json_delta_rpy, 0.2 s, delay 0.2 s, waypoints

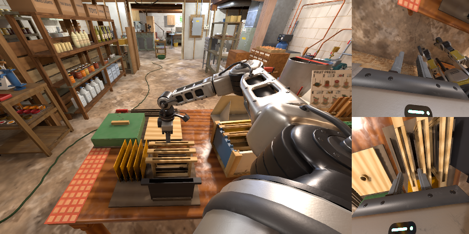R 451 -370 188, 0 0 -100, -71 70 0, 38. L 410 190 329, 0 0 -100, -63 -77 0, 34. Base. Head -46 36. Camera 101 -63 646, 57 -58 -58, -72 -70 0

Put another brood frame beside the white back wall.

{"right": {"position": {"x": 0.0, "y": 0.0, "z": -10.0}, "rotation": {"roll": 0.0, "pitch": -0.1, "yaw": 0.1}}, "left": {"position": {"x": 0.5, "y": -0.8, "z": -0.1}}, "head": {"pan": 0.3, "tilt": 0.0}}
